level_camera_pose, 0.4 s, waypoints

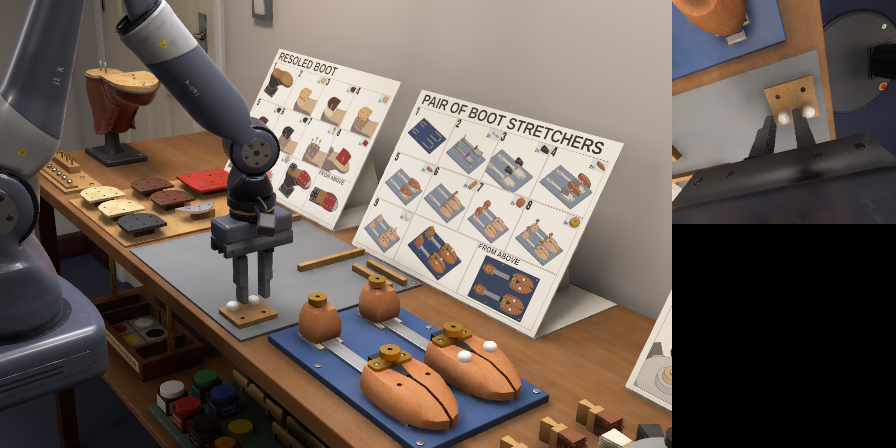R -113 548 1136, 0 100 0, -81 0 -59, 26. Base. Camera 577, 1 36 93, 100 -2 0
R472637534500600500419500441026 B500500500

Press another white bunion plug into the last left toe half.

R472638534500600500419500442026
